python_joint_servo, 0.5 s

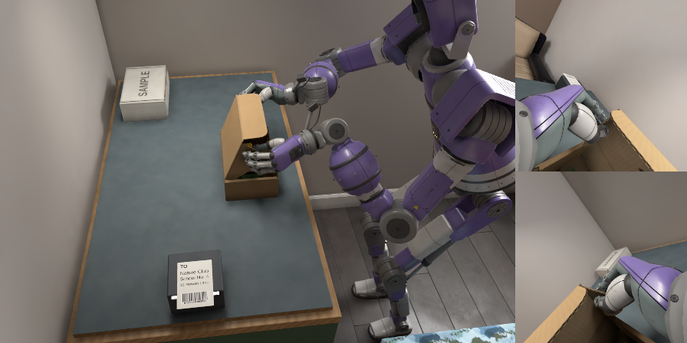R joints 71 41 -58 126 -16 -87 148, 586 -134 1040, 86 41 -30, 45 -89 7, 0, tips 15 39 123, 21 54 126, 4 55 125, -13 59 121. L joints 50 10 -35 123 -35 -80 119, 583 81 1040, 87 -39 -30, -42 -90 -6, 2, tips 17 -37 123, 21 -56 126, 4 -53 126, -12 -55 121. Torso joints 417. Base. Camera 664 939 1796, -9 -72 -69, -99 12 0
right.servo_j([1.236, 0.720, -1.016, 2.199, -0.278, -1.515, 2.589])
right.gripper.move(0.000)
right.move_thumb(0.015, 0.039, 0.123)
right.move_index(0.021, 0.054, 0.126)
right.move_middle(0.004, 0.055, 0.125)
right.move_ring(-0.013, 0.059, 0.121)
left.servo_j([0.867, 0.180, -0.602, 2.139, -0.608, -1.395, 2.070])
left.gripper.move(0.002)
left.move_thumb(0.017, -0.037, 0.123)
left.move_index(0.021, -0.056, 0.126)
left.move_middle(0.004, -0.053, 0.126)
left.move_ring(-0.012, -0.055, 0.121)
torso.move(0.417)
base.move(0.000, 0.000, 0.000)

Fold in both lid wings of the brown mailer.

right.servo_j([1.029, 0.701, -1.086, 2.171, -0.681, -1.447, 2.771])
right.move_thumb(0.015, 0.042, 0.122)
right.move_index(0.020, 0.044, 0.123)
right.move_middle(0.005, 0.050, 0.123)
left.servo_j([0.682, 0.242, -0.707, 2.101, -0.934, -1.202, 2.379])
left.gripper.move(0.000)
left.move_thumb(0.016, -0.042, 0.123)
left.move_index(0.020, -0.047, 0.123)
left.move_middle(0.004, -0.049, 0.124)
left.move_ring(-0.013, -0.056, 0.121)
torso.move(0.416)
